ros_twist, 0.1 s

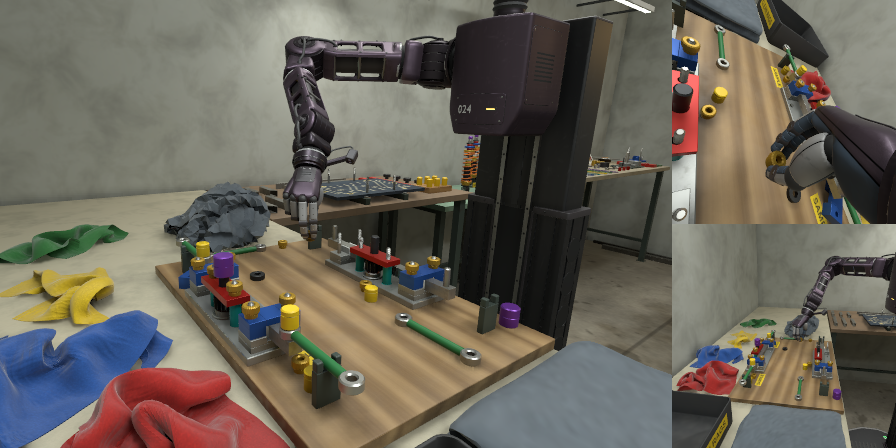R 475 -79 113, 0 -1 -100, 69 72 -1, 14, tips 13 24 105, 21 50 105, 6 50 106, -8 34 48, -18 34 44. Base. Camera 879 545 319, -58 -78 -25, -81 59 3

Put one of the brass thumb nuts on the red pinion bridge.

twist: {linear: {x: -0.086, y: 0.103, z: 0.028}, angular: {x: 0.01, y: 0.02, z: 1.11}}
gripper: {position: 0.000}
thumb: {thumb_x: 0.000, thumb_y: 0.000, thumb_z: 0.000}
index: {index_x: 0.000, index_y: 0.000, index_z: 0.000}
middle: {middle_x: 0.000, middle_y: 0.000, middle_z: 0.000}
ring: {ring_x: 0.000, ring_y: 0.000, ring_z: 0.000}
little: {little_x: 0.000, little_y: 0.000, little_z: 0.000}
cmd_vel: {linear: {x: 0.000, y: 0.000}, angular: {z: 0.00}}
